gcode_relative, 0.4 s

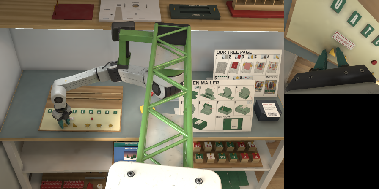R 447 541 820, 0 0 -100, 78 -63 0, 31. Base. Camera -715 33 2225, 72 5 -69, 10 -99 3

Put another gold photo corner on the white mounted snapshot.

G91 G1 X0.1 Y-0.1 Z0.3 A0.0 B0.0 C0.0 S11.0
